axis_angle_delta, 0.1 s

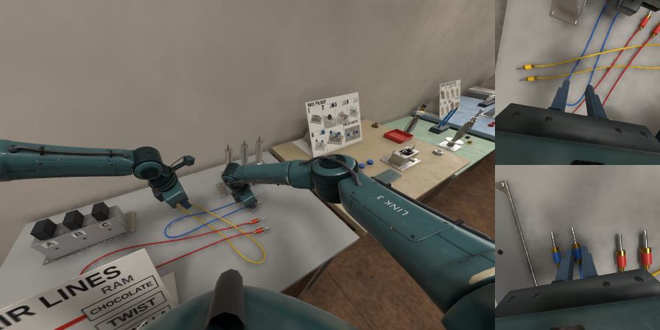R 543 -63 18, 13 -32 -94, -94 -35 0, 16. L 482 168 137, 23 -14 -96, -85 -50 -13, 30. Base. Camera 115 -8 577, 77 -7 -63, -9 -100 0

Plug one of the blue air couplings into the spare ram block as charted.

right position: 0.0 0.0 0.0; gripper: 0.0
